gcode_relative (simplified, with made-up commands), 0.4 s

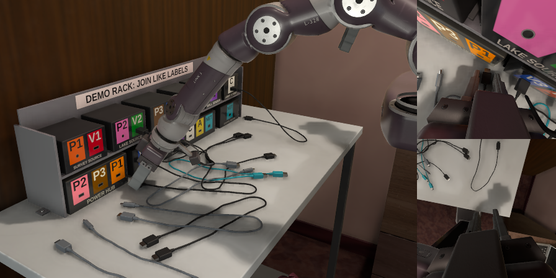R 332 -299 293, 27 11 -96, 35 -94 -1, 29. L 651 307 18, 50 18 -85, 33 -94 0, 32. Base. Camera 38 977 490, 48 -79 -38, -85 -52 1

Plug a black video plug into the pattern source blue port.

T1 G91 G1 X-0.5 Y-0.1 Z0.1
T2 G91 G1 X0.4 Y-0.4 Z-0.3 A0.1 B-0.3 C-0.1 S0.0
